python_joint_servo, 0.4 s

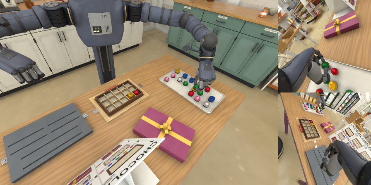R joints 80 70 -61 101 108 -78 -28, 501 -299 179, 0 0 -100, 50 87 0, 0, tips 17 35 107, 18 58 108, 7 43 74, -10 40 66, -21 39 60. L joints 77 66 -76 85 87 -55 -5, 613 386 64, 1 1 -100, -92 38 0, 13, tips 17 -26 107, 18 -65 109, 7 -44 66, -10 -42 59, -22 -40 53. Torso joints 643. Base. Camera 966 -67 515, -64 26 -72, 33 94 4
right.servo_j([1.397, 1.215, -1.057, 1.763, 1.887, -1.356, -0.493])
right.gripper.move(0.000)
right.move_thumb(0.017, 0.035, 0.107)
right.move_index(0.018, 0.058, 0.108)
right.move_middle(0.007, 0.043, 0.074)
right.move_ring(-0.010, 0.040, 0.066)
right.move_little(-0.021, 0.039, 0.060)
left.servo_j([1.348, 1.145, -1.325, 1.479, 1.522, -0.958, -0.090])
left.gripper.move(0.013)
left.move_thumb(0.017, -0.026, 0.107)
left.move_index(0.018, -0.065, 0.109)
left.move_middle(0.007, -0.044, 0.066)
left.move_ring(-0.010, -0.042, 0.059)
left.move_little(-0.022, -0.040, 0.053)
torso.move(0.643)
base.move(0.000, 0.000, 0.000)

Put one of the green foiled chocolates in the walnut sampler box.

right.servo_j([1.398, 1.215, -1.057, 1.762, 1.888, -1.357, -0.492])
right.gripper.move(0.001)
right.move_middle(0.006, 0.044, 0.074)
right.move_ring(-0.010, 0.040, 0.065)
right.move_little(-0.022, 0.040, 0.059)
left.servo_j([1.378, 1.084, -1.379, 1.718, 1.325, -0.974, 0.268])
left.gripper.move(0.000)
left.move_thumb(0.017, -0.029, 0.105)
left.move_index(0.018, -0.060, 0.107)
left.move_middle(0.007, -0.044, 0.067)
left.move_little(-0.021, -0.040, 0.054)
